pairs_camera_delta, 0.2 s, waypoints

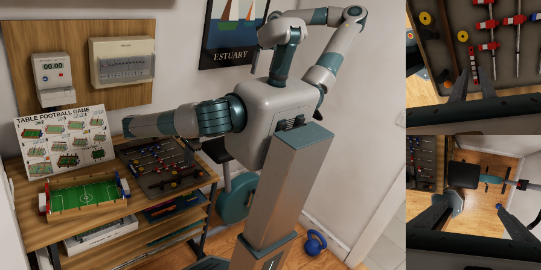R 313 -340 1598, -14 84 53, 81 -21 54, 128. L -81 151 1651, -13 83 54, -57 -51 65, 26. Base. Camera 1903, 14 -83 -53

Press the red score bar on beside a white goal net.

R: position x=+0 y=+0 z=+0 rotation rx=+0.1 ry=+0.0 rz=+0.0 | L: position x=-8 y=+16 z=+8 | base forward=+0 left=+0 turn_left=+0.0
